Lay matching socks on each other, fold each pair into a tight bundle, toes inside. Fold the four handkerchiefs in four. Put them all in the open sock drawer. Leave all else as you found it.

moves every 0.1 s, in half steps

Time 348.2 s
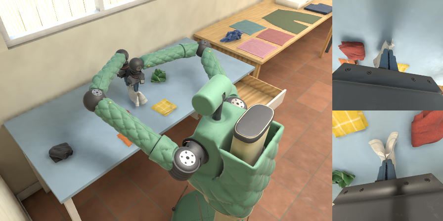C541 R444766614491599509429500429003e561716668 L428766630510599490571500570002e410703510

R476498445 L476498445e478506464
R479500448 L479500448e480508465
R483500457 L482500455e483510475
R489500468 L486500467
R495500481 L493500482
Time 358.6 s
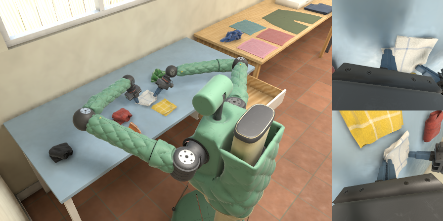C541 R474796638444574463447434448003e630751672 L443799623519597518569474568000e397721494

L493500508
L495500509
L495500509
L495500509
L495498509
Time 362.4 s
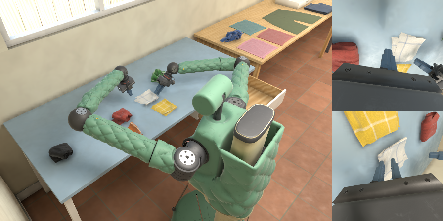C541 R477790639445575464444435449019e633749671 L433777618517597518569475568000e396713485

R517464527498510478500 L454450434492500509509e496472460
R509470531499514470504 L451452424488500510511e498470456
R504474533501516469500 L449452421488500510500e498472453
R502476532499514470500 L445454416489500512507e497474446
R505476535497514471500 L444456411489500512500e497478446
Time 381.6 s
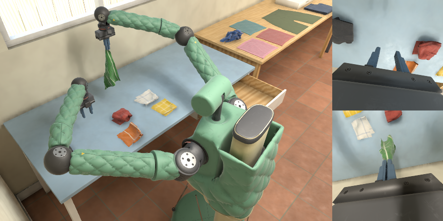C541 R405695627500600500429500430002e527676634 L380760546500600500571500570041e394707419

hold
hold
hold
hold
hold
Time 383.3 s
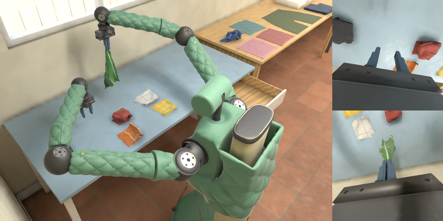C541 R405695627500600500429500430002e527676634 L380760546500600500571500570041e394707419

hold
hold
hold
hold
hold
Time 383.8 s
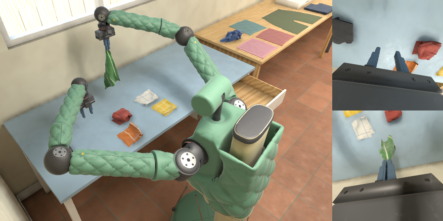C541 R405695627500600500429500430002e527676634 L380760546500600500571500570041e394707419

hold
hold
L507494502501492502500
L509494505504484502497
L515492509507474502500e500494510
L519490511507466502500
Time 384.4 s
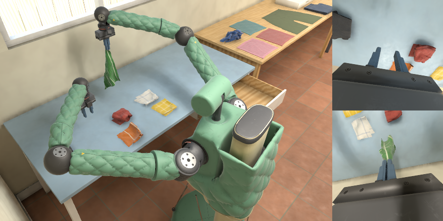C541 R405695627500600500429500430002e527676634 L381759547498600503561498579038e394706419

L523488515508462504500
L523490515508462504500
L521490516510462502500
L523490515510462502500
L523490515511462504500e502490512
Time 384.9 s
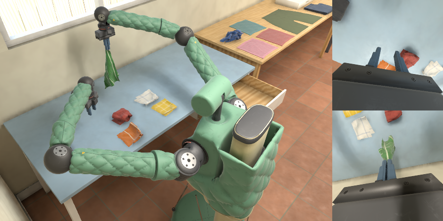C541 R405695627500600500429500430002e527676634 L386758551493599510531493595038e395704418

L523490515509462505500
L524490517508462504500
L524492517508462504497
L524492517510462502500
L524492517510462502500e501486520
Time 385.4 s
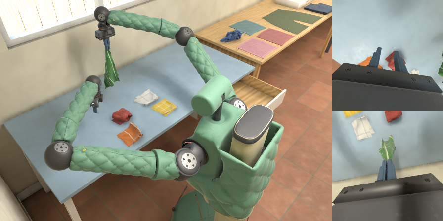C541 R405695627500600500429500430002e527676634 L392756555486598515497485599035e396700420

L524490517510462502500
L525490518508464504500
L526490520513464503500
L523492520514466502500
L525492518518466501500e500494513
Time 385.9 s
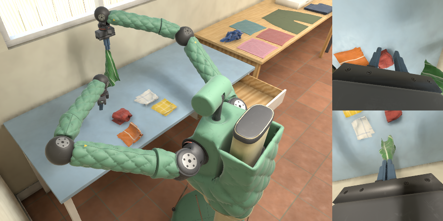C541 R405695627500600500429500430002e527676634 L397755560478596519467475591035e397696423

L528492519521468501500
L529490520523468500500
L530492522523468500497
L529492523523468500500
L532492523523468500500
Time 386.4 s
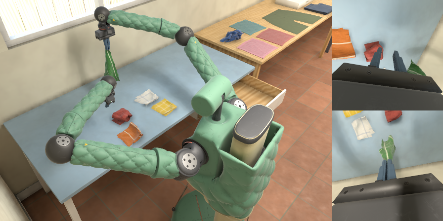C541 R405695627500600500429500430002e527676634 L404753565471591531443458571032e398694424

L530490522521468501500e500492523
L529490520520470499500e502490524
L518492513513480500500
hold
L503498500
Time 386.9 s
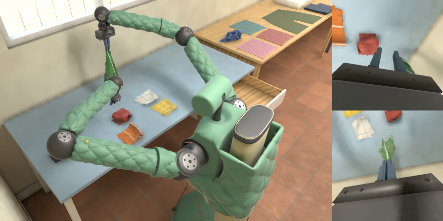C541 R405695627500600500429500430002e527676634 L408752568465587535432451554032e398692426

L503498500
hold
hold
L504496502
L507496502
hold
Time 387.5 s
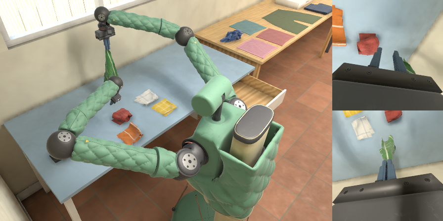C541 R405695627500600500429500430002e527676634 L409752568465587535432451554032e398692427

hold
hold
hold
L505496503503498500500
L514494512510488500500
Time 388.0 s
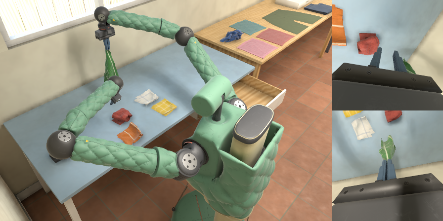C541 R405695627500600500429500430002e527676634 L409752569465587535432451554032e398692427

L523492520517476499500
L530492525520468499500
L530492525521466501500
L529492526523468500500e500490544
L526492526523468500497
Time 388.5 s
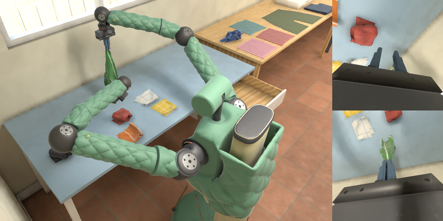C541 R405695628500600500429500430002e527676634 L415751574456580540421444526032e399689434

L526490526523468500497
L525492528521468501500
L525490534526470500500
L528490541529474497500
L529486549530476496500e498506558
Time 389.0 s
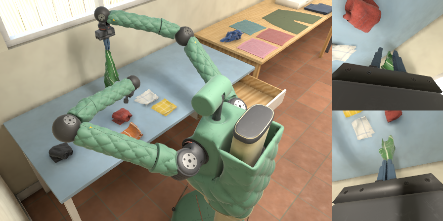C541 R405695628500600500429500430002e527676634 L421749582445571544418443491029e399687446

L530484556533476496500e500506567
L529486559532478498500e499510572
L528488560532478498500e499514575
L525486560533478496500e502514576
L522484559533478496497
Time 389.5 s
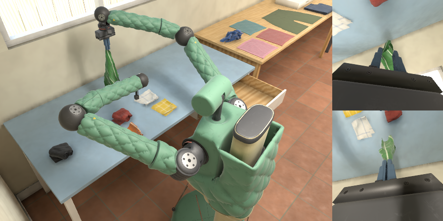C541 R405695628500600500429500430002e527676634 L427746597438560550422453459029e400687463

L520486556532478498500
L517488553532476498500
L514488546530476496500
L509488539533478496500e505524557
L502490532533478496500e502524547
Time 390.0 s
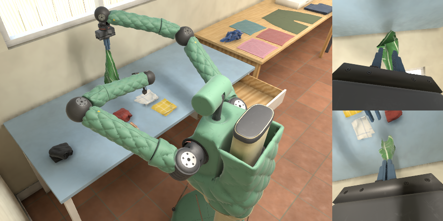C541 R405695628500600500429500430002e527676634 L431744611429548552432471433026e402691479

L494492528533478496500
L482498532533482496500
L470508537533486496500
L471514531529488495500e488548523
L478514520522492495500
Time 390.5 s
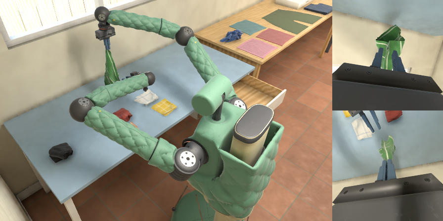C541 R405695628500600500429500430002e527676634 L426745619423536552443495418026e401699488

L489506509512496498500
hold
L503496497501500502500
hold
hold
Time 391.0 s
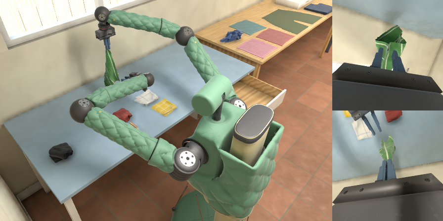C541 R405695628500600500429500430002e527676634 L425746621422534552444500417026e401701488

hold
hold
L500498497
L499498496
hold
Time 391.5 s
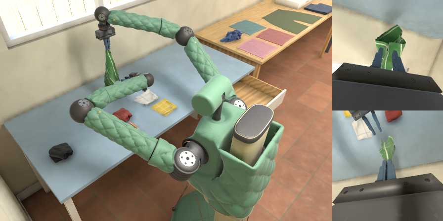C541 R405695628500600500429500430002e527676634 L424747620422534552444500417026e400701488

L500496497
hold
hold
L496500501
L489504506500500500497
L480508511
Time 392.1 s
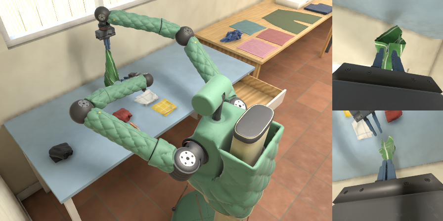C541 R405695628500600500429500430002e527676634 L423748621422534552444500417023e400702488

L474510516e495520507
L470510517e495516504
L473510517500500500497
L477508513
L486506508
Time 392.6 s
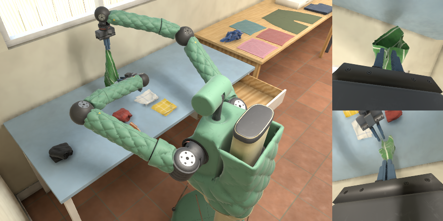C541 R405695628500600500429500430002e527676634 L416751626422534552444500417020e399705489

L493502503
hold
hold
hold
L500496497500500500490
hold
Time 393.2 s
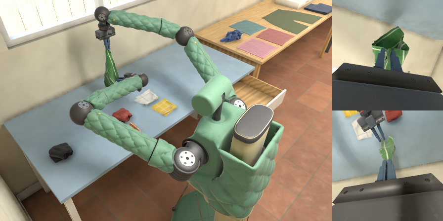C541 R405695628500600500429500430002e527676634 L415751626422534552444500417010e399705489

hold
L503498497
L503498497501500502490
hold
L502496499500500500500
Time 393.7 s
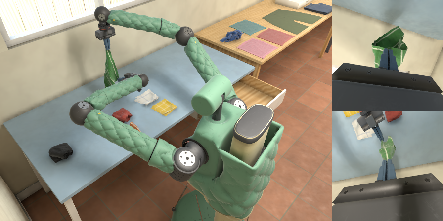C541 R405695628500600500429500430002e527676634 L415751626422534552444500417002e399706489

hold
hold
hold
hold
hold
R503498497
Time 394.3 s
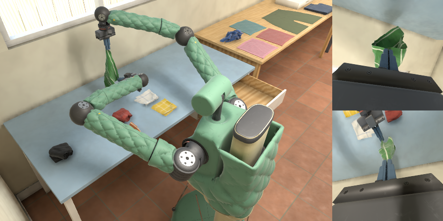C541 R405695628500600500429500430002e527676634 L415751626422534552444500417002e399705489

hold
hold
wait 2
L511496488499502498500
L521494478496504495500e497500490
L528486462497504493500e494494477
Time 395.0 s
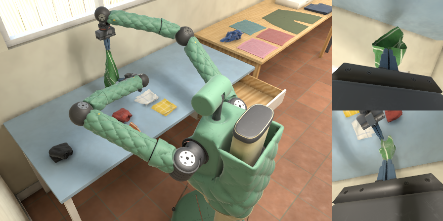C541 R405695628500600500429500430002e527676634 L417751624423536553443500418002e399705487

R503496497 L534480452495506491500e490492462
L526480453492514491500
L517484461490522490500
L508484462488528489500
L506482459488530489500
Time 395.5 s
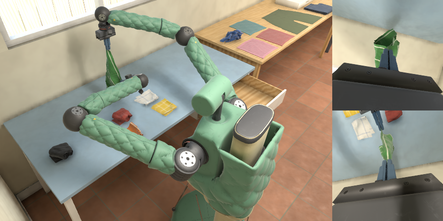C541 R405695628500600500429500430002e527676634 L422747614434546560432499427002e396702473

L501480453490528490500e483504411
L501480453491528492500
L501480460494522492500
L501484469494516492500
L500492484496510495500
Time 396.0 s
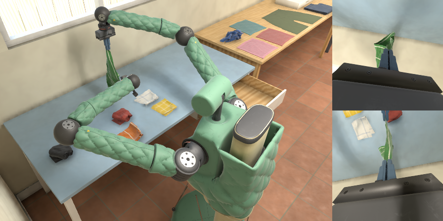C541 R405695627500600500429500430002e527676634 L422743604451554568419500442002e393702453

hold
hold
L503496500
hold
hold
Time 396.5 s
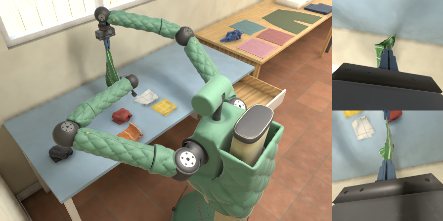C541 R405695628500600500429500430002e527676634 L421743602454556569417500444002e393702451

hold
L504498502
hold
hold
hold
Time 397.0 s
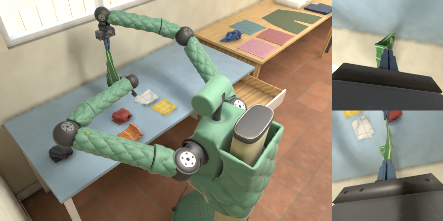C541 R405695628500600500429500430002e527676634 L421743603454556569417500444002e393702451

hold
hold
hold
hold
hold
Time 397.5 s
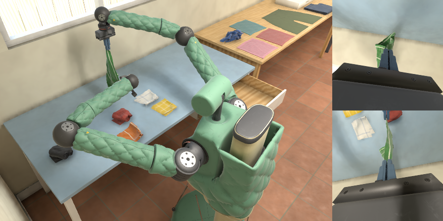C541 R405695628500600500429500430002e527676634 L421743602454556569417500444002e393702451

hold
hold
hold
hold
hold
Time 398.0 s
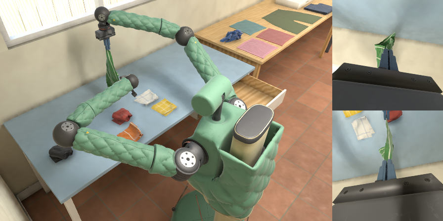C541 R405695628500600500429500430002e527676634 L421743603454556569417500444002e393702451

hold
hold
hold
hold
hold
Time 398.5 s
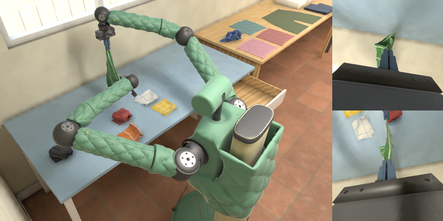C541 R405695628500600500429500430002e527676634 L421743603454556569417500444002e393702451

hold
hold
R501498502 L498494494497506500500
R500498503 L492492486494514499500
R497500505501500502500 L481488479492522499500
R495500509 L476486476490528498500e497510446
